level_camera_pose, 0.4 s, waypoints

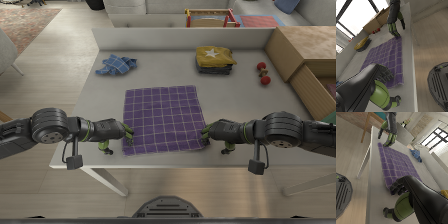R 159 502 221, 0 100 1, -84 -1 54, 50, tips 15 14 124, 21 80 125, 4 79 126, -13 80 122, -27 82 109. L -163 500 218, 3 100 -4, -85 0 -53, 50, tips 15 -14 124, 21 -79 125, 4 -79 125, -12 -80 121, -27 -82 109. Base. Head 0 54. Camera 1376, 0 81 59, 100 0 0
R540626305500600501416499554050t500500500i500500500m500500500r500500500l500500500 L459625304503600496415500447050t500500500i500500500m500500500r500500500l500500500 B500500500 E500500

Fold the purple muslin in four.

R546623302500600501413499550051 L453623302502600496413500451051i500499500
